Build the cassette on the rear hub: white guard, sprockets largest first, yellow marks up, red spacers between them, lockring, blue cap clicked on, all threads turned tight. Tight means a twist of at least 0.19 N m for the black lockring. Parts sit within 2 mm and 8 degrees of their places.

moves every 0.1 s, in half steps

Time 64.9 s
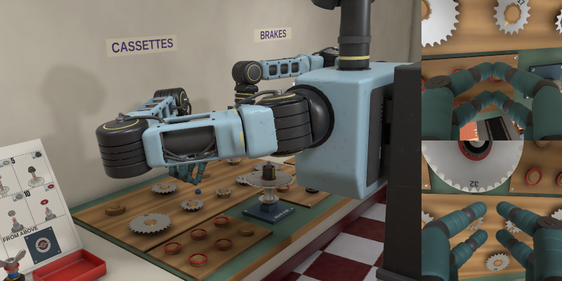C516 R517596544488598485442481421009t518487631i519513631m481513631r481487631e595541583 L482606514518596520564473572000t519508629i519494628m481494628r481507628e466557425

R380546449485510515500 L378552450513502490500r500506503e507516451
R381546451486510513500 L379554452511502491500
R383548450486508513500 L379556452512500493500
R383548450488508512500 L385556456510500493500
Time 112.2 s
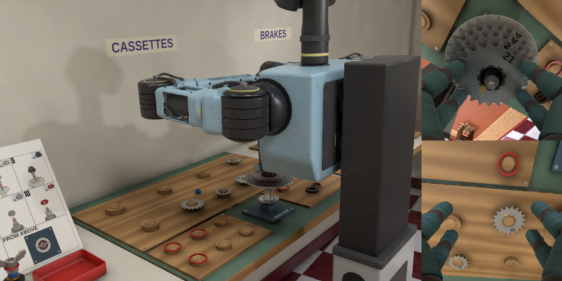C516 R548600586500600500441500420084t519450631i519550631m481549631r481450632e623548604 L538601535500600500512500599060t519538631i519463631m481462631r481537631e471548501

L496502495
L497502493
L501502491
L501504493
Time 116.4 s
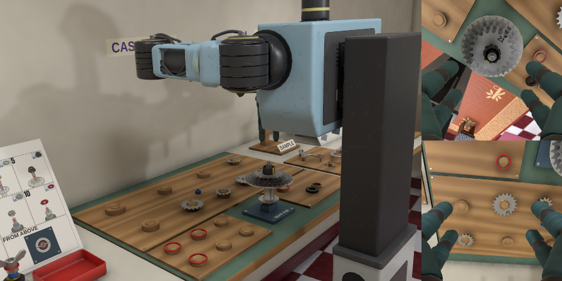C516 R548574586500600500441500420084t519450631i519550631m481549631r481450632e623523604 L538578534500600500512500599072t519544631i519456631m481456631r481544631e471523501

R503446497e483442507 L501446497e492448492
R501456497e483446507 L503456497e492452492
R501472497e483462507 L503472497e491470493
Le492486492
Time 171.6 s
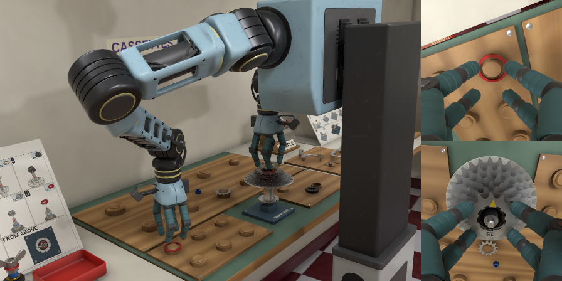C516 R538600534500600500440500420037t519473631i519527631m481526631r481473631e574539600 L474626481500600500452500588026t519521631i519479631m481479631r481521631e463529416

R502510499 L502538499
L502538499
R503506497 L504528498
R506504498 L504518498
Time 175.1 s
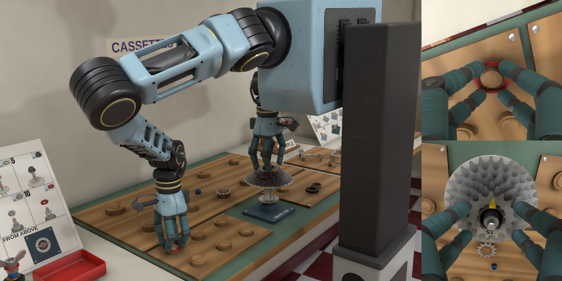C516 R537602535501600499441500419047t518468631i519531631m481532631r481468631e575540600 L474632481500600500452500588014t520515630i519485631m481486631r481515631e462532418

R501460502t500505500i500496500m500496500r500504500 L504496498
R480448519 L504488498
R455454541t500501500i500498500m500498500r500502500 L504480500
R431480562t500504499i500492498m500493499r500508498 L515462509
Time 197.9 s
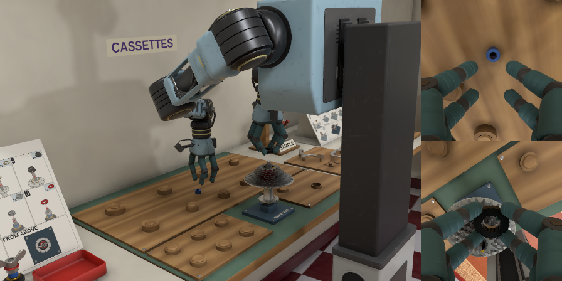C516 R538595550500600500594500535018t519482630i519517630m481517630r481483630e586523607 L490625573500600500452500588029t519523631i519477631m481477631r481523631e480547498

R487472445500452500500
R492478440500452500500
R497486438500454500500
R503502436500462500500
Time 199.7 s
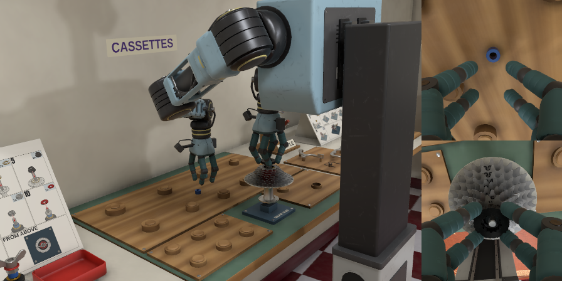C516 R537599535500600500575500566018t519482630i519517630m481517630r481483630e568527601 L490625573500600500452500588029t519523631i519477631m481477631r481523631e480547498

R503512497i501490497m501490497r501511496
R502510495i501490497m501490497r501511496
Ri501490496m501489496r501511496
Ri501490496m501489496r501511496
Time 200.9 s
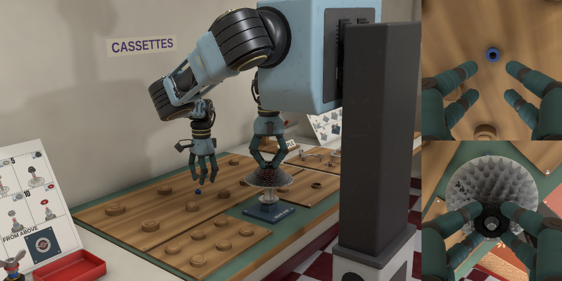C516 R538601535500600500599500484018t519483630i519517630m481517630r481483630e572535601 L490625573500600500452500588029t519523631i519477631m481477631r481523631e480547498

R500500496501644497500i502490496m502489496r502511496
R501502497499644498500i502490496m502489496r502511496
R501502497500644500500i502490496m502489496r502511496
R502500495500644500500i502490496m502489496r502511496
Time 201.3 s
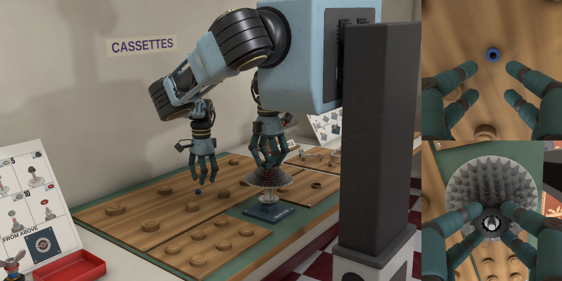C516 R538601535500600499555499417018t519483630i519517630m481517630r481483630e576542599 L490625573500600500452500588029t519523631i519477631m481477631r481523631e480547498

R502500495502644499500i502490496m502489496r502511496
R500500496502642499500i502490497m502489496r502511496
R500500496502642499500i502490497m502489496r502511496
R503500497500644500500i502490497m502489496r502511496 L501498493
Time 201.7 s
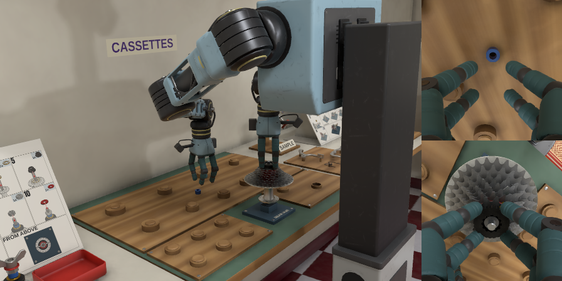C516 R538601535500600500477500403018t519483630i519517630m481517630r481483630e579549597 L490625573500600500452500588029t519523631i519477631m481477631r481523631e480547498

R503502497500644500500i502490496m502489496r502511496
R503500497500644500500i502490496m502489496r502511496
R503500497502642499500i502490496m502489496r502511496e522532484
R502500495502644499500i502490496m502489496r502511496
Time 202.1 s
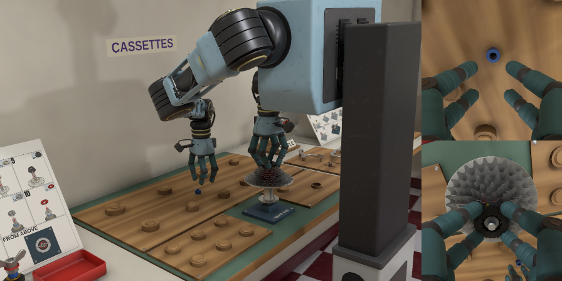C516 R538601535500600500413500451018t519483630i519517630m481517630r481483630e584556594 L490625573500600500452500588029t519523631i519477631m481477631r481523631e480547498

R502500495500644500500i502490496m502489496r502511496
R503500497500644500500i502490496m502489496r502511496e516520487
R503500497500642500500i502491497m502489496r502511496e508506494
R502500495502642499500i502490496m502489496r502511496e502500499
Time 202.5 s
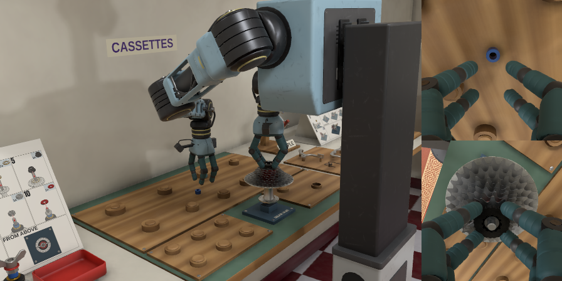C516 R538601535500600499405500530018t519483630i519517630m481517630r481483630e587561590 L490625573500600500452500588029t519523631i519477631m481477631r481523631e480548498

R502500495502642499500i502490496m502489496r502511496e499496503
R503500497501644502500i502490496m502489496r502511496e497494503
R503500497501644502500i502490497m502489496r502511496e500496504
R502500495500644500500i502490497m502489496r502511496
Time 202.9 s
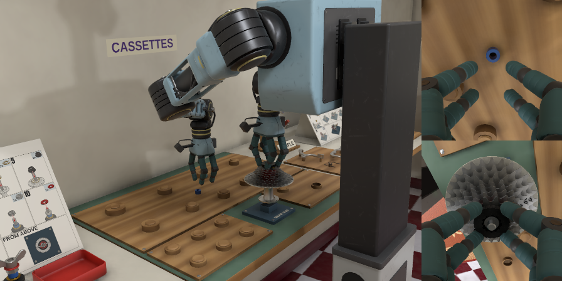C516 R538601535500600500456500590018t519483630i519517630m481517630r481483630e587561590 L490625573500600500452500588029t519523631i519477631m481477631r481523631e480548498

R502500495500644500500i502490497m502489496r502511496
R502500495500620500500i502490496m502489496r502511496e515524478
R503500497502576499500i502490496m502489496r502511496
Ri502490496m502489496r502511496
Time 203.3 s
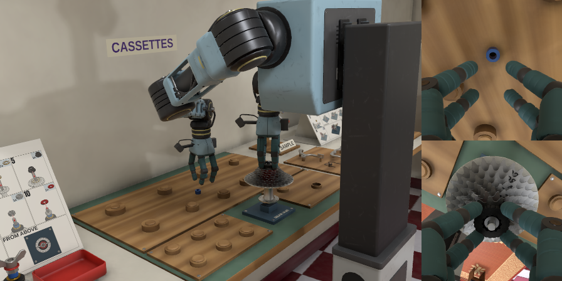C516 R538601535500600500524500597018t519483630i519517630m481517630r481483630e590565587 L490625573500600500452500588029t519523631i519477631m481477631r481523631e480548498

Ri502490496m502489496r502511496
Ri502490496m502489496r502511496
Ri502490496m502489496r502511496
Rt499504499i502493498m502492497r502508497
Rt500501499i501498499m501497499r501503499
Rt500499500i500501500m500501500r500499500
Rt500497500i500503500m500503500r500497500
hold
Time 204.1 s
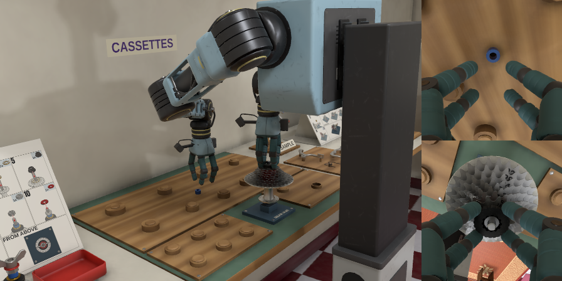C516 R538601535500600500529500596023t519480630i519520631m481520631r481480631e590565586 L490625573500600500452500588029t519523631i519477631m481477631r481523631e480548498

hold
R500502496500498500500
R500496496500484500500
R501492497500464500500
R501492497500428500500
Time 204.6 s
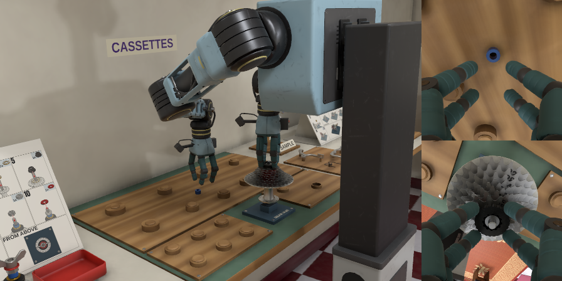C516 R538600534500600500521500598025t519479630i519521631m481521631r481479630e589565587 L490625573500600500452500588029t519523631i519477631m481477631r481523631e480548498

R501496497500396500500i500501500m500501500r500499500e469446544
R501500497500372500500t500499500m500502500r500498500
R501502497500362500500i500502500e465434545
R503502497500358500500t500498501
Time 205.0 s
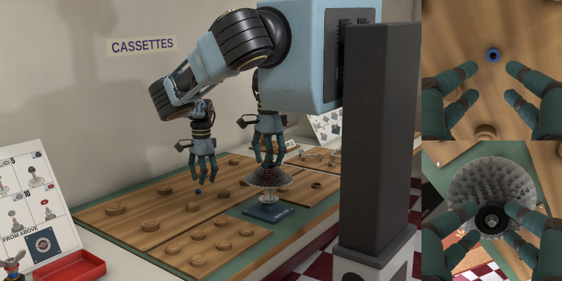C516 R538600534500600500458500591027t519478630i519522631m481522631r481478630e584557593 L490625573500600500452500588029t519523631i519477631m481477631r481523631e480547498

R503502497500358500500r500499501
R503502497500358500500
R503502497500358500500
R501500497500358500500e477448523
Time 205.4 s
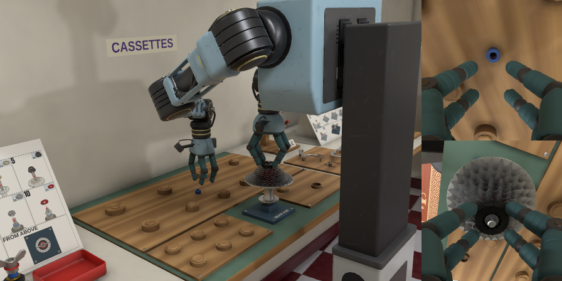C516 R538600534499600500405500531029t519477631i519523631m481523631r481477631e580550597 L490625573500600500452500588029t519523631i519477631m481477631r481523631e480547498

R501500497500358500500
R501502497502358499500
R500502496502358499500
R502502495501358497500
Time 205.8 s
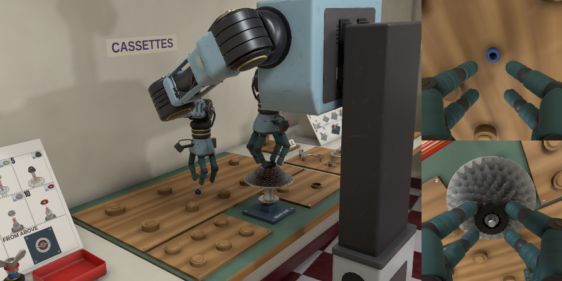C516 R538600535499600500412499453029t519477631i519523631m481523631r481477631e576543599 L490625573500600500452500588029t519523631i519477631m481477631r481523631e480547498

R502502495499358498500
R503502497499358498500
R501502497500358500500
R501502497500358500500
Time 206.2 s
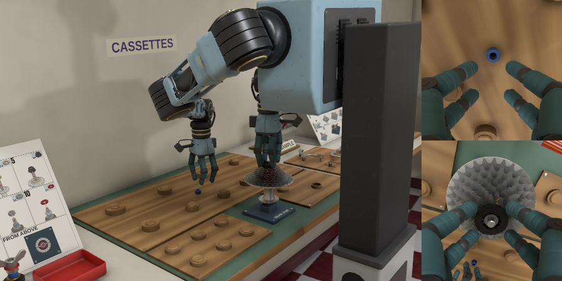C516 R538600534500600499474499404029t519477631i519523631m481523631r481477631e573537600 L490625573500600500452500588029t519523631i519477631m481477631r481523631e480547498

R501502497500358500500
R503502497500358500500
R503502497500358500500
R502502495501358502500
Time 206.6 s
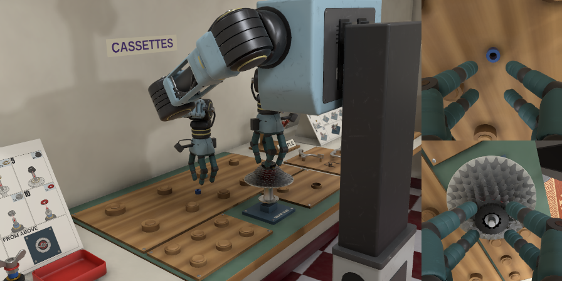C516 R538600535500600499552499414029t519477631i519523631m481523631r481477631e570531601 L490625573500600500452500588029t519523631i519477631m481477631r481523631e480547498

R500500496503358501500
R502502495502358499500
R501502497502358499500
R503502497500358500500
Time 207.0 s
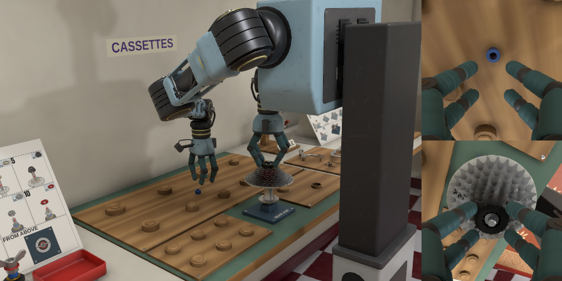C516 R538600534500600500598500479029t519477631i519523631m481523631r481477631e566525601 L490625573500600500452500588029t519523631i519477631m481477631r481523631e480547498

R503502497500358500500
R503500497500358500500
R503502497500364500500
R501502497500402500500
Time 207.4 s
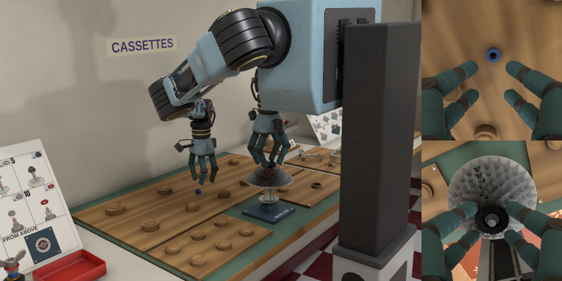C516 R538600534500600500583500556029t519477631i519523631m481523631r481477631e563518600 L490625573500600500452500588029t519523631i519477631m481477631r481523631e480547498

hold
hold
Rt500506500i500495501m500495501r500507500
Rt500512500i500489501m500489501r500512500
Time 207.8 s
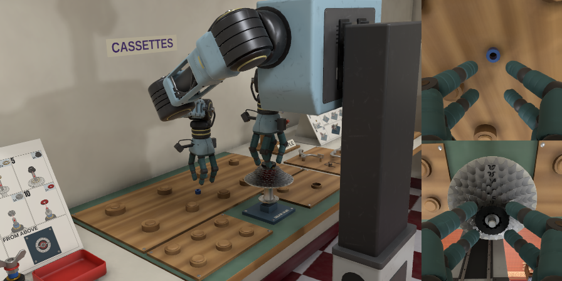C516 R538600535500600500568500574028t519478631i519522631m481522631r481478631e563517599 L490625573500600500452500588029t519523631i519477631m481477631r481523631e480547498

Rr500508500
Rt500503499i500495498m500495498r500506498
R503502497500508500500t500503497i500494496m500493496r500508496
R502504495500546500500
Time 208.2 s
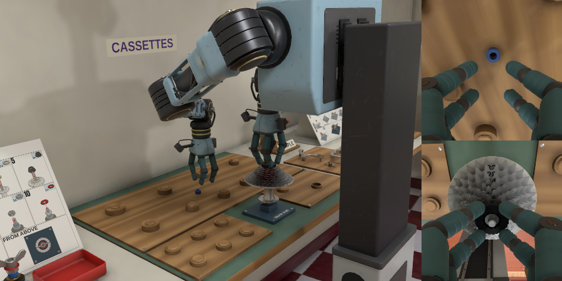C516 R538599535500600500568500573013t519486631i519515631m481515631r481486631e563517599 L490625573500600500452500588029t519523631i519477631m481477631r481523631e480547498

R502504495500590500500t500507498i500491497m500490497r500511497
R502502495502624499500t500506499i500491498m500490498r500511497
R503502497502640499500t500507499i500489497m500489497r500512496
R503504497500646500500t500507498i500488496m500488496r500513495
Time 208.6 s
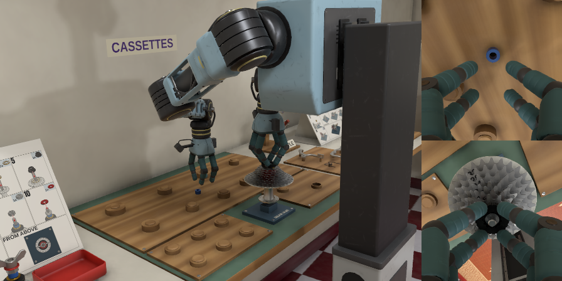C516 R538599535500600500597500523009t519488630i519514631m481514631r481487631e565521600 L490625573500600500452500588029t519523631i519477631m481477631r481523631e480547498

R503504497500646500500m500488495e525532507
R503504497500646500500
R502504495500646500500
R502504495500648500500
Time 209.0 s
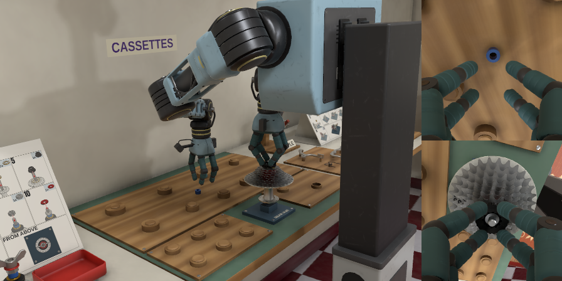C516 R538599535500600500583500444009t519488630i519513631m481514631r481487631e568527601 L490625573500600500452500588029t519523631i519477631m481477631r481523631e480547498

R502504495500646500500
R502504495499646498500
R502504495499646498500
R502504495500646500500
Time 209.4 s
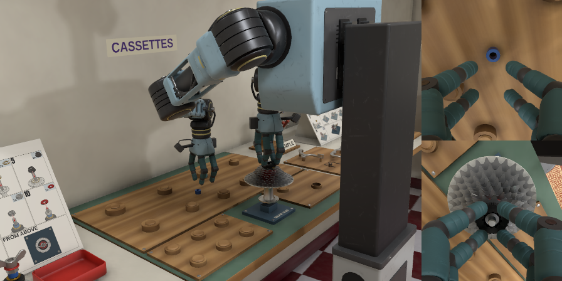C516 R538599535500600500514500401009t519488630i519513631m481513631r481487631e572534601 L490625573500600500452500588029t519523631i519477631m481477631r481523631e480547498

R502504495500646500500
R502504495500646500500e527534497
R502504495500646500500
R500504496500646500500
